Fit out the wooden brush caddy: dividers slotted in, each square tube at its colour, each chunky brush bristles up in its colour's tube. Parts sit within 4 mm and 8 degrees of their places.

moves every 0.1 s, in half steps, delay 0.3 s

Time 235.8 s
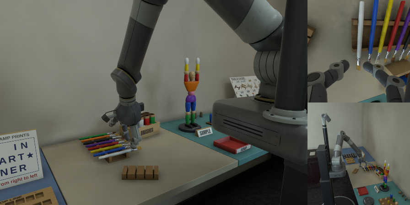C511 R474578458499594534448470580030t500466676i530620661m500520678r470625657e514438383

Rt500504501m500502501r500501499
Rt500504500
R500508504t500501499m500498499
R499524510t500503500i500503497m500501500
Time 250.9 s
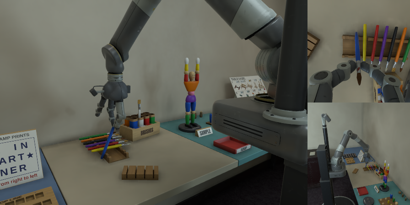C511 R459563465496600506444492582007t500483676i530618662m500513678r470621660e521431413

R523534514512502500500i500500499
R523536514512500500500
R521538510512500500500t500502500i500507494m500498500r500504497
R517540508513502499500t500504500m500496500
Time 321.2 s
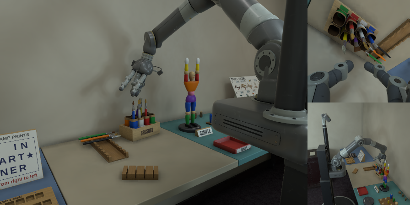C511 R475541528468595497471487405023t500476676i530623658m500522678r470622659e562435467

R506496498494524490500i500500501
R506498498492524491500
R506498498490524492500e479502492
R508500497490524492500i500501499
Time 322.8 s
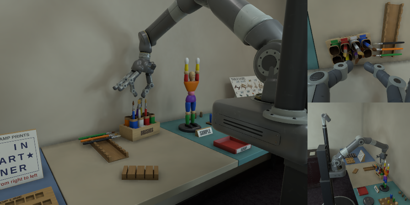C511 R480542526486598487416481449022t500476675i530623659m500521678r470623659e550438465

R498506504503502501500
R496512505
R495516503503502501500
R497518499
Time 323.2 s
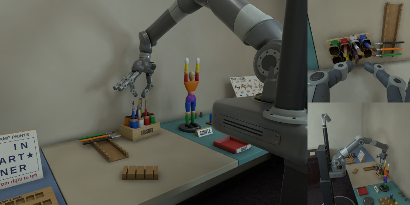C511 R481542526485598487416481449022t500476675i530623659m500521678r470623659e550438465

R499516498500500500500
R499514498
R498516501
R499516498
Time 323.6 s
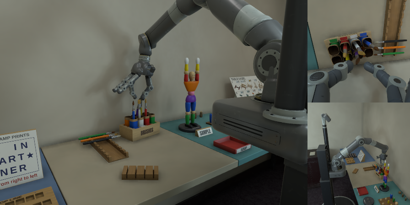C511 R480545527485598489415482450022t500476675i530623659m500521678r470623659e549439465

R499516498
R499516498
R497516499
R498516501
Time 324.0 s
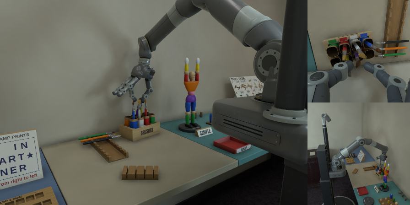C511 R479549527485598489415482450022t500476675i530623659m500521678r470623659e549441466

R500514500
R499516498
R499516498
R499516498
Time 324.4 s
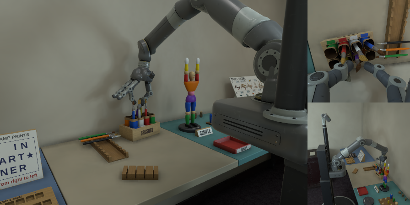C511 R479552527485598489415482450022t500476675i530623659m500521678r470623659e548442467

R499516498
R499514498
R497508499
hold
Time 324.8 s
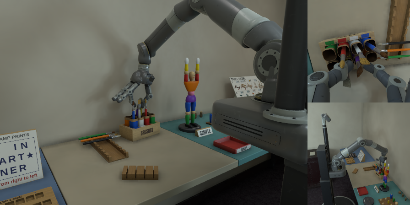C511 R479556527485598489415482450022t500476675i530623659m500521678r470623659e547444468

R500500500
hold
Rt500503500m500497500
Rt500504500m500496500
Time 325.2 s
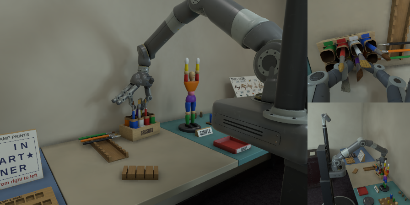C511 R478558526485598489415481450022t500476675i530623659m500521678r470623659e547445468

Rm500496500
Rt500504500m500496500
Rt500504500m500496500
Rt500504500m500496500
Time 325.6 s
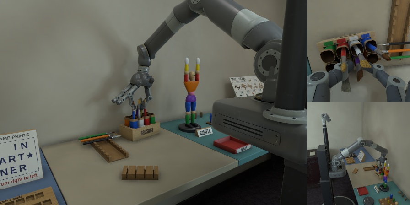C511 R478558526485598489415481450018t500478675i530623659m500519678r470623659e547445468

Rt500504500m500496500
Rt500499500m500499500
Rt500501499i500499500m500496498r500499500
Ri500497502r500497503
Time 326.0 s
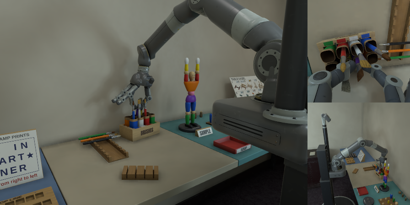C511 R478558526485598489415482450010t500482675i530623659m500515678r470623658e547445468

Rt500503499i500496503m500496498r500496503
Ri500499501r500498502
Ri500501499m500497499r500498502
Rr500496503
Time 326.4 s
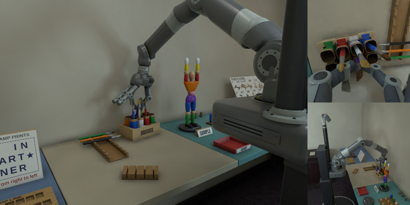C511 R478558526485598489415482450008t500482675i530621661m500514678r470621660e547445468

Rr500498501
Ri500497502
R500498500
R503490501i500495503
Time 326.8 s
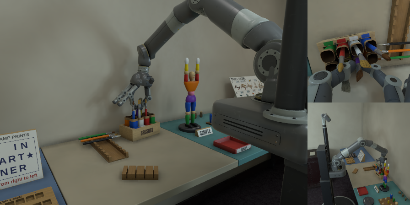C511 R478558526485598489415482450008t500483675i530616664m500514677r470616664e547445468

R503480501
R503474501i500497502r500505496
R503474501
R504476502
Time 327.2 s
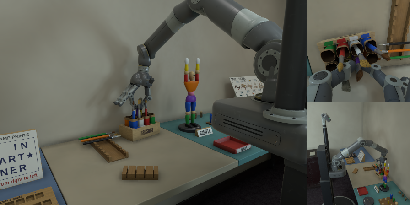C511 R478558526485598489415482450008t500483675i530613666m500514677r470611668e547444468

R502474503
R501474502
R503474501
R504474502
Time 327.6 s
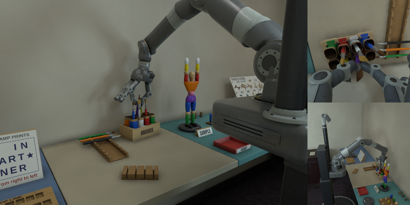C511 R479552527485598489415481450008t500483675i530610668m500514677r470611668e548442467

R502474503500498500500
R498472501499492498500
R496472500501484497500
R493476500502478496500
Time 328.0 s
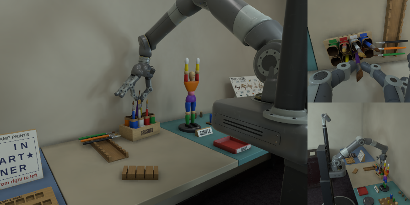C511 R480546527485598489415482450008t500483675i530610668m500514677r470611668e549440465

R493482500501476494500
R491484501501474494500
R490486499500474496500
R492486498500476496500
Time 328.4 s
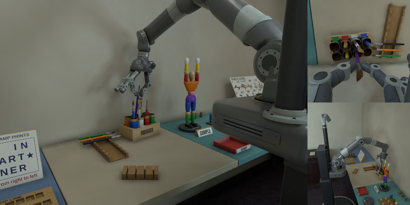C511 R479540527488599489421483441008t500483675i530610668m500514677r470611668e549439465

R493484500502476496500
R493484500502474496500
R492486498501474494500
R491486501501476494500
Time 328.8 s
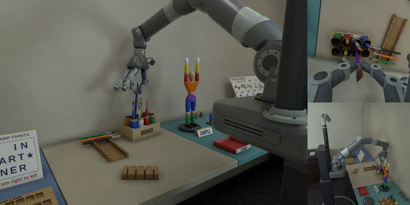C511 R477537527494599487434486426008t500483675i530610668m500514677r470611668e546442466

R491484501502476496500
R493484500502476496500
R492486498501476494500
R490486499501476494500
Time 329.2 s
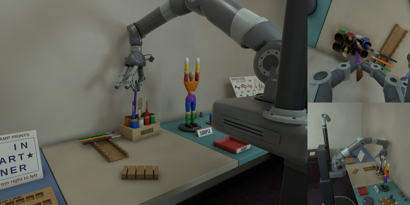C511 R475534527500599488449489415008t500483675i530610668m500514677r470611668e543445466

R493488500501480497500
R497492499501488497500
hold
hold
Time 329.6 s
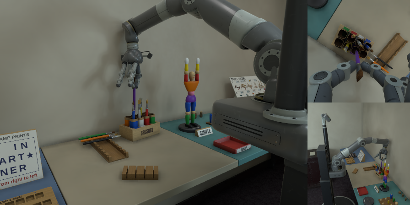C511 R474531527504599489464492407008t500483675i530610668m500514677r470611668e539447465

hold
R503516501503502501500
R502534503i500501499m500498500r500506495
R501546502502500499500t500502500i500502498r500507495
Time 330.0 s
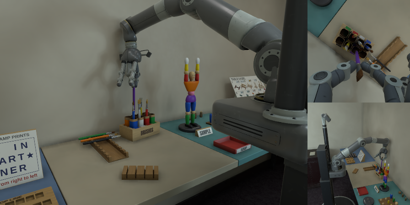C511 R473529527507599490471493405008t500483675i530610668m500514677r470611668e538447465

R500552500i500504498m500498500r500508494
R499556498t500501500i500504497
R500554500i500503498m500498499r500504496
R501550502i500505496r500503497
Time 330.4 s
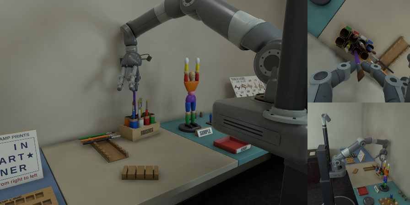C511 R474534528507599491470494405008t500483675i530610668m500514678r470611668e538448466

R500546500
R500542500r500505496
R502538499
R500530500i500502498
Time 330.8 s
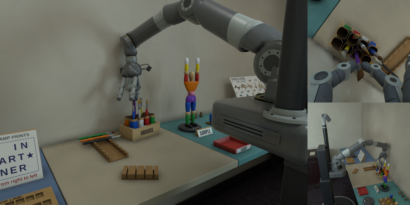C511 R474548528507599491470494405008t500483676i530613667m500514678r470616665e537452468

R500520500
R500514500
R500512500r500502498
R500508500
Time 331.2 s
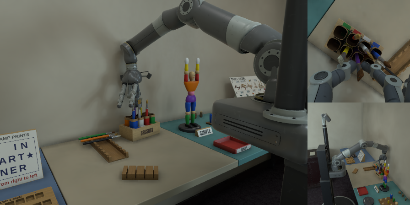C511 R474556528507599492470494405008t500483676i530620661m500514678r470619662e537455470

hold
hold
hold
Ri500502498m500499500r500502498
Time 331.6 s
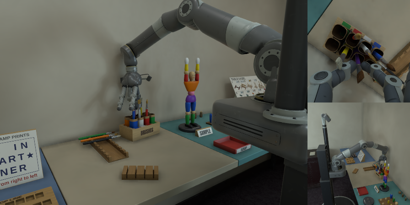C511 R473559528507599492470494405008t500483676i530617663m500514678r470618663e536456470

Rt500501500i500501500m500499500r500501500
Rt500498500m500502500
Rt500497500i500501499m500503500
Rt500495500i500499501m500504500r500500501
Rt500494500i500501499m500507500r500501500
Rt500495500i500505496r500504496
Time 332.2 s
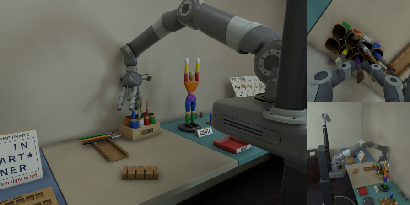C511 R473559528507599492470494405009t500483676i530616664m500515678r470616664e536456470

Ri500506494r500506495
Rt500498500i500506495r500506495
Rr500504497
Ri500505496
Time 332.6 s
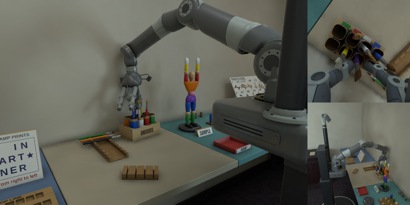C511 R473559528507599492471494405021t500477676i530618663m500521678r470618663e536456470

Ri500502498
R500490500r500501499
R500472500i500502498
R500454500r500502498
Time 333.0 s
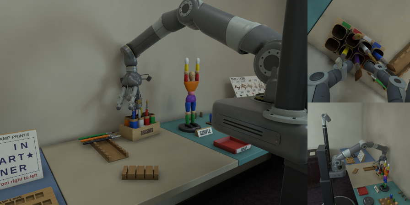C511 R473559528507599492471494405025t500475676i530623658m500523678r470624658e536456470

R502446499
R500448500
R500454500
R500466500r500503497
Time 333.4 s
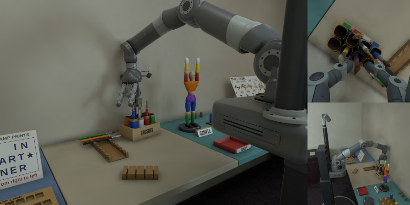C511 R473554528507599492470494405025t500475676i530622659m500523678r470623659e537454469

hold
R500498500
hold
hold
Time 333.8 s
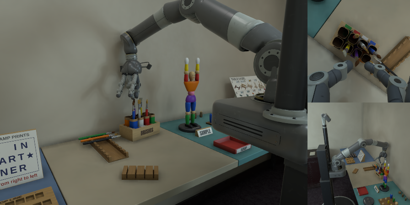C511 R474543528507599492471494405025t500475676i530622659m500523678r470623659e538450467

R516488495503496505500
R532478491506490513500
R552478488507486522500
R561492484510482527500
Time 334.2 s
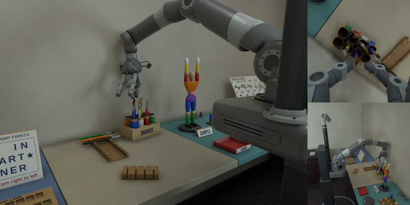C511 R473543528507599492471494405025t500475676i530622659m500523678r470622659e538450467

R560502483510482527500
R550510485507486522500
R535514492502492515500
R517510496500496507500
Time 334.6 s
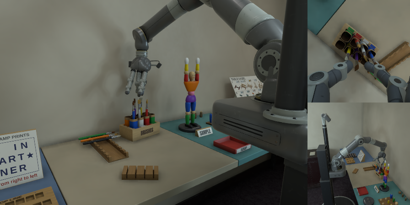C511 R483540525493600498481497402025t500475676i530622659m500523678r470622659e554434463

hold
hold
hold
R501520502500504500500
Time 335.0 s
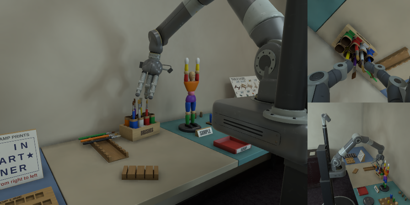C511 R491542523481598501489499401025t500475676i530622659m500523678r470622659e565428460

R498538501503506501500
R498542501
R498536501500502500500
R499534503
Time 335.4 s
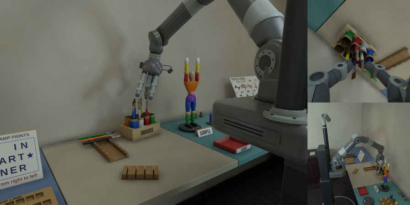C511 R491544523481598501488498401025t500475676i530622659m500523678r470622659e565428461

R499534503
R499532503
R499528503
R499518503
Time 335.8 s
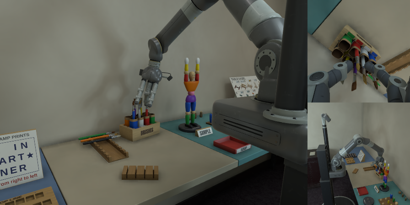C511 R490552523481598502486499401025t500475676i530622659m500523678r470622659e563432464

hold
hold
hold
Rt500504500i500502498m500496500r500502498
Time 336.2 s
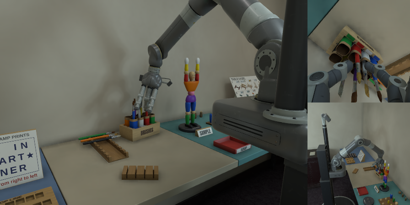C511 R490559524481598502486499401025t500475676i530622659m500523678r470622659e562435466

Rt500505500m500495500
Rt500505500m500495500
Rt500505500i500503497m500495500r500503497
Rt500505500m500495500
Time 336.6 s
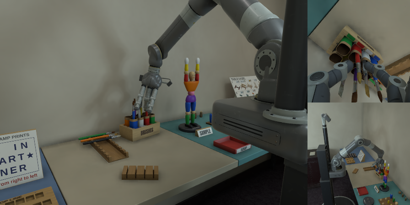C511 R490558524481598502486499401021t500477676i530622659m500521678r470622660e562434466

Rt500505500m500495500
Rt500505500m500495500
Rt500501500m500498500
Rt500502499i500502498m500496498r500502498
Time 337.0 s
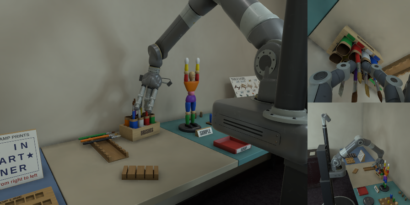C511 R490558524481598502486499401011t500482676i530621660m500516678r470621660e562434466

Ri500499500r500500499
Rt500504499i500499501m500494498r500499500
hold
Ri500502499r500502498
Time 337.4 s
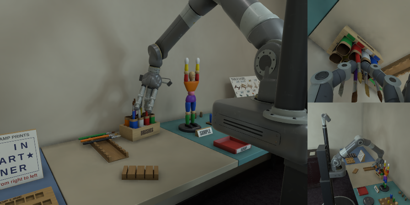C511 R490558524481598502486499401007t500483676i530620661m500514678r470620661e562434466

hold
hold
Ri500498502m500495498
R500498500
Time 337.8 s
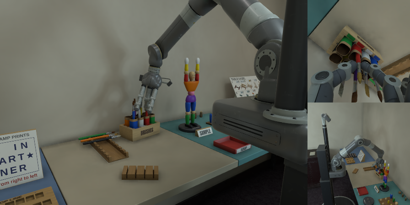C511 R490558524481598502486499401006t500484676i530618663m500514679r470614666e562434466

R501484497
R502468496i500501499r500505496
R502458496
R501456497
R500450500i500499501
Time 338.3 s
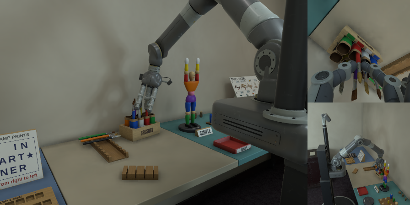C511 R490556524481598502486499401006t500484676i530617664m500514679r470614666e562434466

R498448501497500499500
R497446507496500498500
R493446512492500495500i500501499e488500493
R491446513492500495500
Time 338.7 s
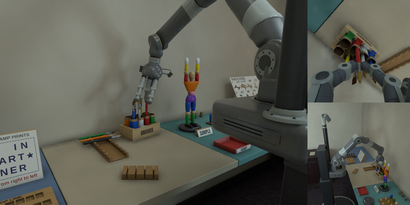C511 R490547523481598502486499401006t500484676i530618663m500514679r470615665e564429462

R491446513492500495500
R495444510495500496500
R495450508496498498500
R498484504497496499500
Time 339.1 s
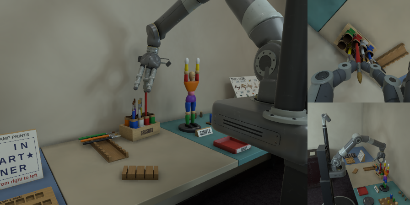C511 R489535525483599498486495401006t500484676i530616664m500514679r470615665e563429460

R499516503
R501520502500498500500
hold
hold
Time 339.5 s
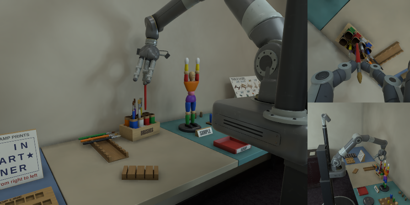C511 R488526527485599494487492401006t500484676i530616665m500514679r470615665e562429460

R500500500
R500506500
R500520500503502501500t500503499m500496499
R501538502504504500500i500504497r500504497
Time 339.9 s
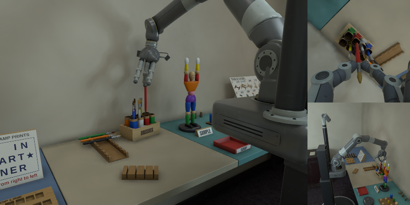C511 R488528527485599494488492401006t500484676i530615665m500514679r470615665e562430461

R501554502
R499564503t500502499i500504496r500504496
R501570502
R503570501i500503498r500503498
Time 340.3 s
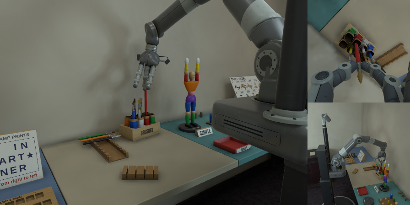C511 R488533527485599496487494401007t500484676i530616665m500514679r470616665e562430462

R502564499501500502500m500496499
R500552500
R500534500
R500518500
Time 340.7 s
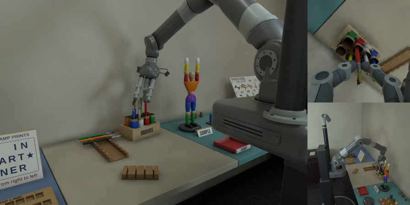C511 R489550527485599496486494401007t500484676i530618663m500514679r470616664e560435466

R502512499i500499500
R500512500
R500512500
R500510500
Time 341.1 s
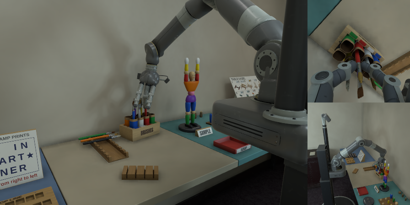C511 R488557527485599496486494401007t500484676i530621661m500514679r470619662e559439469

hold
R500502500
hold
hold
